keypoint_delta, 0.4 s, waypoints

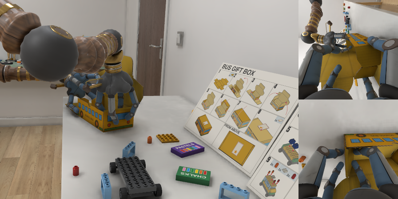R -100 317 1046, 10 97 21, 13 -23 97, 41, tips 0 -33 179, 35 0 179, 1 27 179, -35 0 179. L -235 275 1206, 60 13 -79, -59 74 -32, 117, tips 0 90 178, 47 0 176, 0 -47 176, -101 -11 178. Base. Camera 371, 1 23 97, 100 -6 0

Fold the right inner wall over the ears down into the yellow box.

R497503504514490528504510450t500523488i468500483m499470481r532500484 L500500500507489505491510496t499478501i500500500m500500500r532523504 B500500500
